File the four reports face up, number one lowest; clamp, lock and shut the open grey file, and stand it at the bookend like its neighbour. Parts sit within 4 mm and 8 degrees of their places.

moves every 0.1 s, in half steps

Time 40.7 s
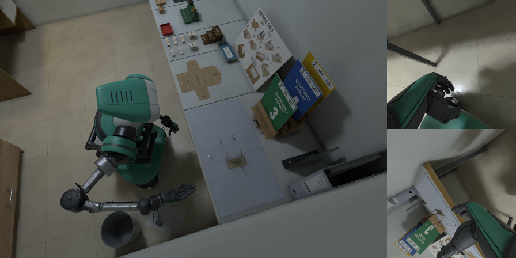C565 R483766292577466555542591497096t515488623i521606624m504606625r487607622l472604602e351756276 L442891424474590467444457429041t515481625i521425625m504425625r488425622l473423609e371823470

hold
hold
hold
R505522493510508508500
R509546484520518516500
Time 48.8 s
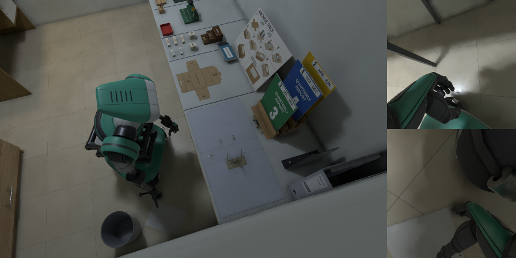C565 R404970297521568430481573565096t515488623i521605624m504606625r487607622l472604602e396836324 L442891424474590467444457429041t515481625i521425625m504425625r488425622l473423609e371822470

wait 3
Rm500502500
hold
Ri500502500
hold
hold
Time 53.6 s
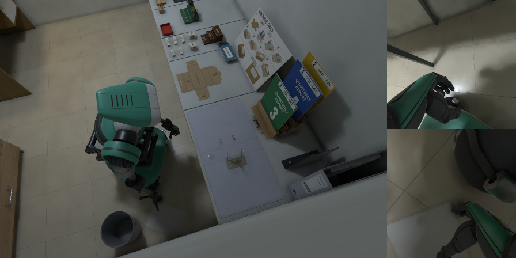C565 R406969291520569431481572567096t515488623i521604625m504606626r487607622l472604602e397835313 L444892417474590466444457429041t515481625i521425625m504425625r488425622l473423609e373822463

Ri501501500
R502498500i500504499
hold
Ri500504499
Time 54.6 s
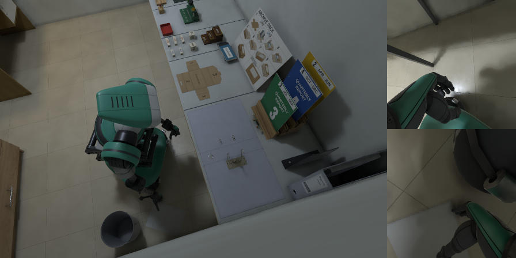C565 R406969291520570431481572567096t515488623i521604625m504606626r487607622l472604602e397835312 L444892417474590467444457429041t515481625i521425625m504425625r488425622l473423609e373822462

hold
R500498500
R500494500
R502486498i501505498
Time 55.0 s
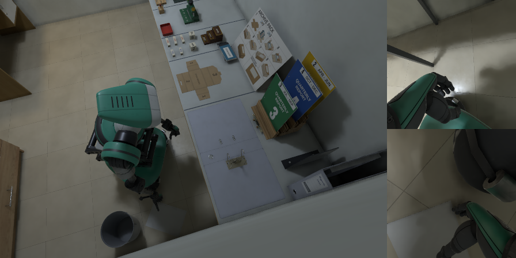C565 R406969291520570431481572567096t515488623i521608623m504606626r487607622l472604602e396834310 L444892417474590467444457429041t515481625i521425625m504425625r488425622l473423609e373822462

R507476484494506499500i500501500
R512470471490510500500i500497501
R517470462488514500500
R518474460486516501500
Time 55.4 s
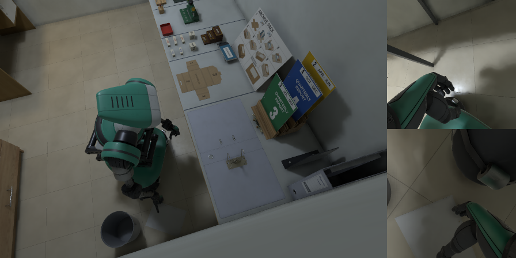C565 R408963285515565426485576564096t515488623i521605624m504606626r487607622l472604602e393831300 L444891417474590467444457429041t515481625i521425625m504425625r488425622l473423609e373822462

R517480464488514500500i500501500
R513484475490508500500
R505492487494504501500
R502498498
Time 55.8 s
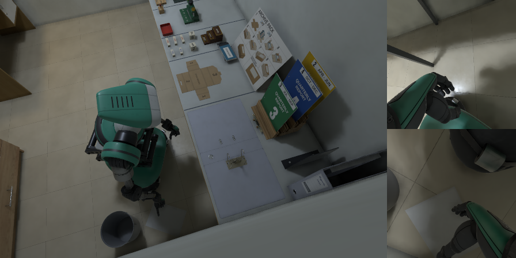C565 R410960280510560421489580559096t515488623i521605624m504606626r487607622l472604602e394830298 L444891417474590467444457429041t515481625i521425625m504425625r488425622l473423609e373822462

hold
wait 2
Rt500496499i500505498m500502499r500501500
Rt499488495i500514493m500509495r500506497l500502499
Rt498482489i500522486m500514491r500510494l499507495
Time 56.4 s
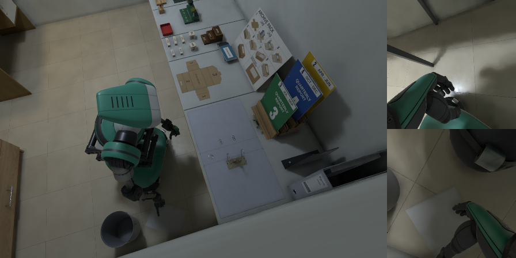C565 R410960280509560421489580559096t514481620i521614620m504611623r487610620l472605602e394830298 L444891417474590467444457429041t515481625i521425625m504425625r488425622l473423609e373822462

Rt502480485i500519485m500521485r500518487l498516487
Rt502486488m500515488r500518486l498518484
Rt500493492m500511491
Rm500504496r500507494
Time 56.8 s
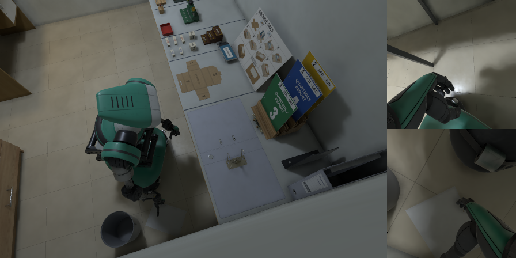C565 R410960280509560421488580559096t515464607i521629607m504629609r487629606l470622587e394830298 L444891417474590467444457429041t515481625i521425625m504425625r488425622l473423609e373822462

Rt499499499l499504495
B501500500
B507499500
B516499499
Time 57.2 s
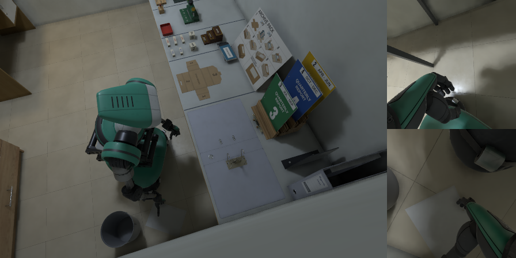C565 R412959279510560420489580559096t515464606i521630607m504630608r487631604l469625583e395830298 L446891416474591466443458429041t515481625i521425625m504425625r488425622l473423609e374822462

B526498498
B532498498
B534498498
B531498498
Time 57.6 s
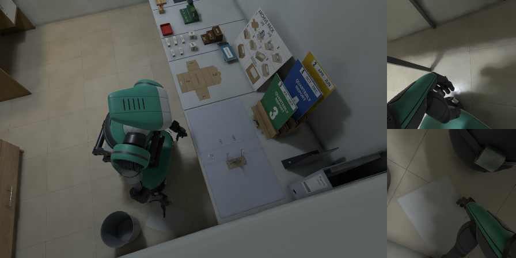C565 R425960276509560420489580559096t515464606i521630607m504630608r487631604l469625583e407830295 L459892413473590467443457430041t515481625i521425625m504425625r488425622l473423609e386822459

B524498499
B514499499
hold
hold
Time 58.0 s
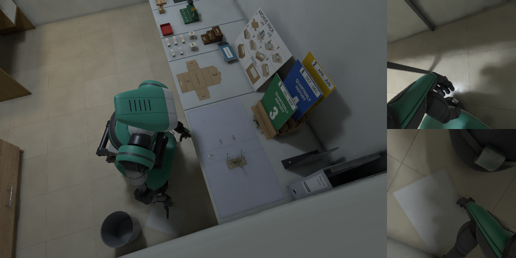C565 R429960275509560420489580559096t515464606i521630607m504630608r487631604l469625583e413830293 L464892411473590467443457430041t515481625i521425625m504425625r488425622l473423609e394822458

R500498500
hold
hold
R493500507500502500500
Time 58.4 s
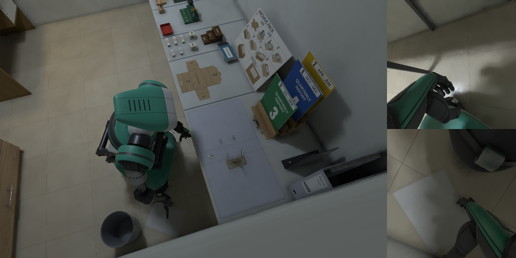C565 R429960275508560420489580559096t515464606i521630607m504630608r487631604l469625583e413830293 L464892411473590467443457430041t515481625i521425625m504425625r488425622l473423609e393822458

R487502515500506500500
R479504525500510502500
R473506530500510502500
R473510530500510502500
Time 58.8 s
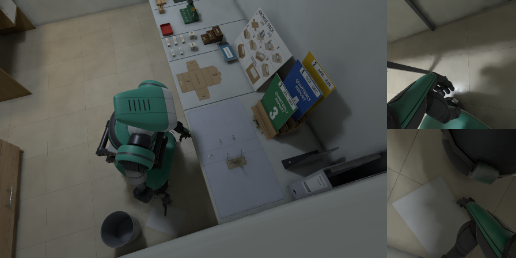C565 R424961280503560420492580560096t515464606i521630607m504630608r487631604l469625583e412831295 L464892411473590467443457430041t515481625i521425625m504425625r488425622l473423609e393822458

R478516523500508502500
R488516513
R496514503
hold
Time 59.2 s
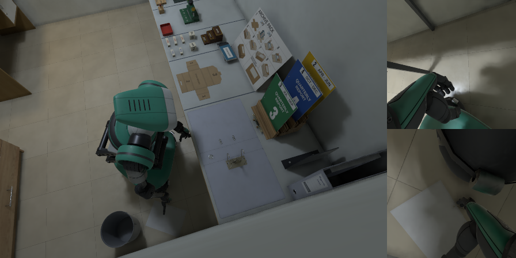C565 R422964283500560420493580560096t515464606i521630607m504630608r487631604l469625583e413833301 L464891411473590467443457430041t515481625i521425625m504425625r488425622l473423609e393822458

hold
hold
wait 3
R500502500
hold
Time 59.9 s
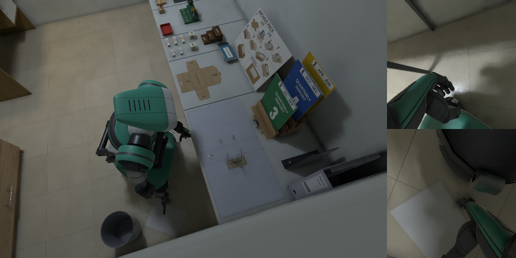C565 R422964282500560420493580560096t515464606i521630607m504630608r487631604l469625583e413833302 L464891411473590467443457430041t515481625i521425625m504425625r488425622l473423609e393822458

R500502502
R500502500
R500504500
hold
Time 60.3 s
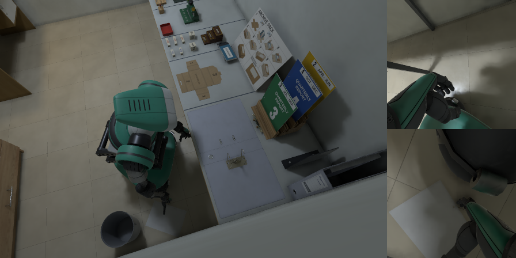C565 R422965283500560420493580560096t515464606i521630607m504630608r487631604l469625583e414834304 L464892411473590467443457430041t515481625i521425625m504425625r488425622l473423609e393822458

R500502500
R500504500
R500504502
R500502500
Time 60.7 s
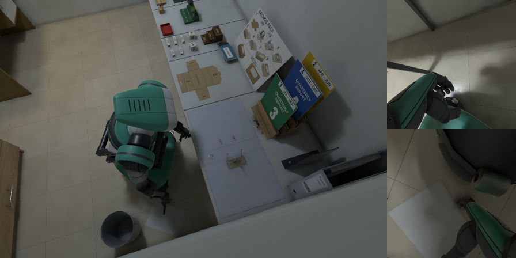C565 R422966283500560420493580560096t515464606i521630607m504630608r487631604l469625583e415834306 L464892411473590467443457430041t515481625i521425625m504425625r488425622l473423609e393822458

R500502500
R500504500
hold
R500502500
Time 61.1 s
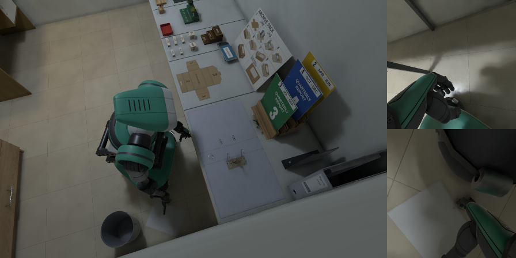C565 R422966283500560420493579560096t515464606i521630607m504630608r487631604l469625583e416835308 L464892411473590467443457430041t515481625i521425625m504425625r488425622l473423609e393822458

R500500500
hold
Rm500501500
Rm500501500
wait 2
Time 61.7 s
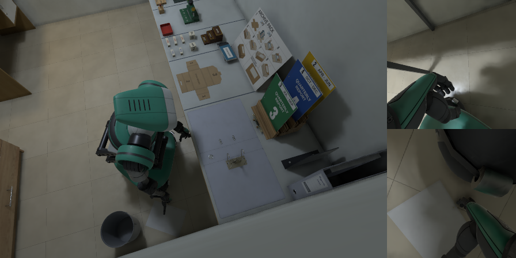C565 R422966283500561420493579560096t515464606i521630607m504630608r487631604l469625583e416835308 L464892411473590467443457430041t515481625i521425625m504425625r488425622l473423609e393822458

R500498498m500502500
hold
hold
hold
R500498500
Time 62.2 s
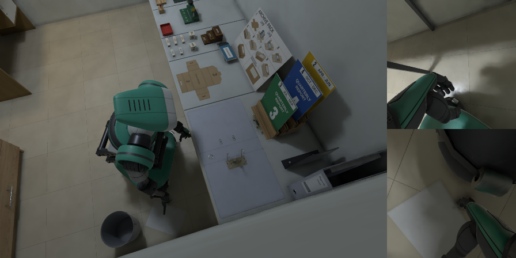C565 R422966283500561420493579561096t515464606i521630607m504630609r487631604l469625583e416835307 L464892411473590467443457430041t515481625i521425625m504425625r488425622l473423609e393822458

hold
Rm500501499
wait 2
Rm500499500
B499499500
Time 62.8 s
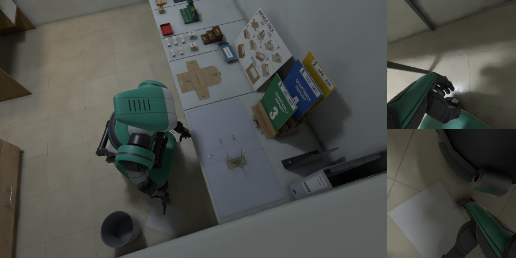C565 R422966283500560420493580560096t515464606i521630607m504631608r487631604l469625583e416835307 L464892411473590467443457430041t515481625i521425625m504425625r488425622l473423609e393822458

B497497500
B495495500
B494494500
B493493500
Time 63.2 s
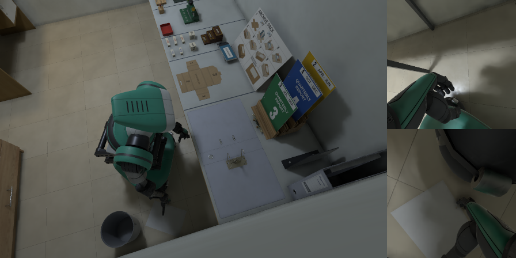C565 R420966281500560420493580560096t515464606i521630607m504630608r487631604l469625583e414835305 L462891410473590467443457430041t515481625i521425625m504425625r488425622l473423609e391822456

B492492500
B490491500
B489491500
B489490500
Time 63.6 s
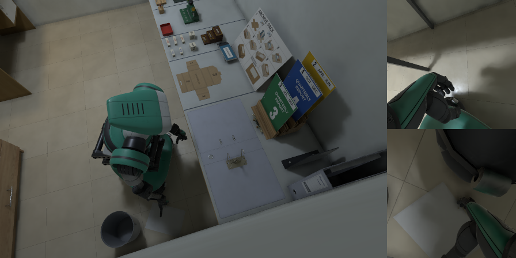C565 R415966278500560420494579560096t515464606i521630607m504630608r487631604l469625583e409835302 L457891407473590467443457430041t515481625i521425625m504425625r488425622l473423609e387822453

B489489500
B489489500
B488489500
B488489500
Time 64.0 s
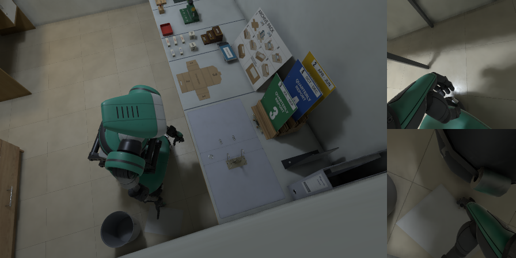C565 R409966274500561420494579560096t515464606i521630607m503631607r487631604l469625583e404835298 L451892403473590467443457430041t515481625i521425625m504425625r488425622l473423609e381822450

R500500498498500500500 B489489500
Rm501499501 B490490500
B490491500
R497498496m502499502 B491492500
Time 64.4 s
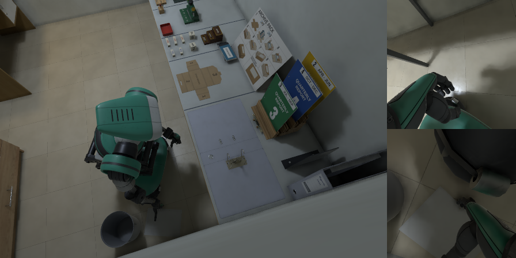C565 R404966271500561421494579561096t515464606i521630607m503631607r487631604l469625583e399835295 L446892399473590467443457430041t515481625i521425625m504425625r488425622l473423609e376822446

R497498496 B492492500
B494493500
Rm502498502 B495495500
R500500500500500500500 B501501500
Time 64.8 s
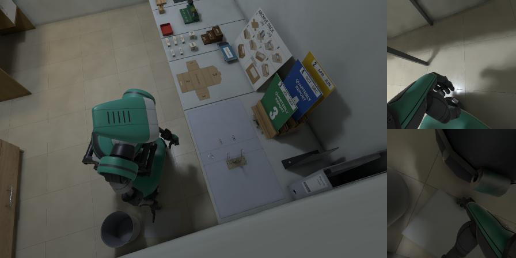C565 R401966269500561421494579561096t515464606i521630607m504630608r487631604l469625583e395834292 L443891397473591467443458430041t515481625i521425625m504425625r488425622l473423609e373822444

hold
hold
Rm500501499
Rm499501499
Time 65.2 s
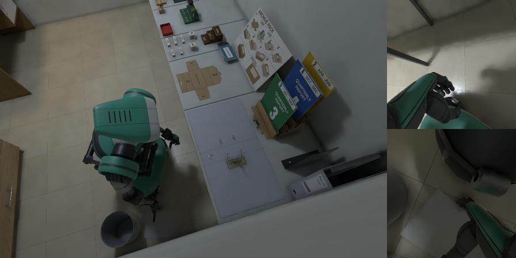C565 R402966269500561421494579561096t515464606i521630607m505630609r487631604l469625583e396834292 L444891398473591467443458430041t515481625i521425625m504425625r488425622l473423609e374822444

hold
hold
hold
hold
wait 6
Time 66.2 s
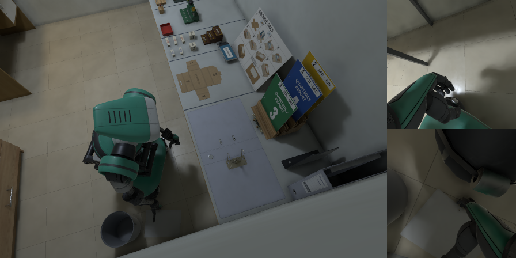C565 R402966269500561421494579561096t515464606i521630607m504630609r487631604l469625583e396835293 L444891398473590467443457430041t515481625i521425625m504425625r488425622l473423609e374822444

R498492500500506502500
R495482503498514502500
R491480504499524504500
R489486506499530506500
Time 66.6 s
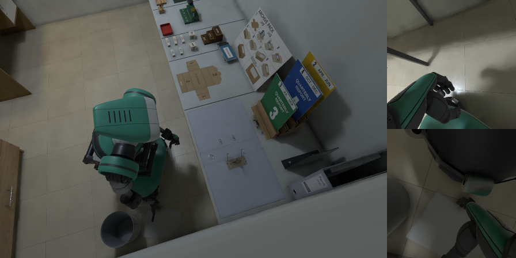C565 R401963270489561421500579561096t515464606i521630607m504630609r487631604l469625583e393833287 L444891398473590467443457430041t515481625i521425625m504425625r488425622l473423609e374822444

R493492506499520504500
hold
hold
hold
B502500500
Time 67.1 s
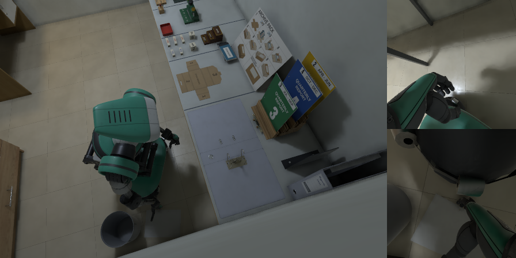C565 R400962271483560422502580560096t515464606i521630607m504630609r487631604l469625583e393833287 L444891398473590467443457430041t515481625i521425625m504425625r488425622l473423609e374822444

B508501502
B518502504
B527503506
B533504507
